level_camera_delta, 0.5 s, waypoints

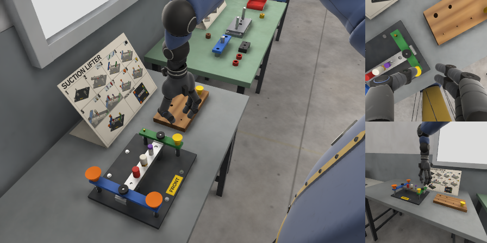R -8 669 706, 4 100 2, 84 -4 54, 41, tips 0 -32 176, 15 31 178, -15 31 178. Base. Camera 856, 0 71 71, 100 0 0

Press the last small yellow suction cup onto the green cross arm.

R551512681499488502501t500500500i500500500m500500500 B500500500
